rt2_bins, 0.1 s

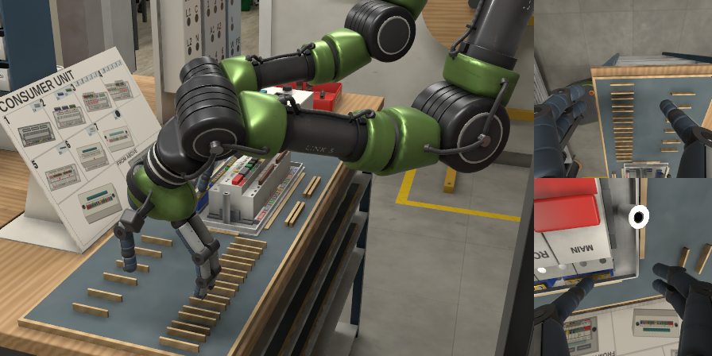R 584 -19 946, 24 8 -97, 23 96 13, 75, tips 0 -46 144, 12 46 147, -12 46 147. L 545 390 1029, 0 -1 -100, 94 -35 0, 96, tips 0 57 145, 12 -56 147, -12 -56 147. Base. Camera 365 1133 1509, 6 -91 -41, -100 -8 1

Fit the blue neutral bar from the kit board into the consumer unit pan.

0 126 129 146 128 128 128 102 128 128 128 128 128 128 128 128 128 128 128 128 128 128 128 61 128 128 128 128 128 128 128 128 128 128 128 128
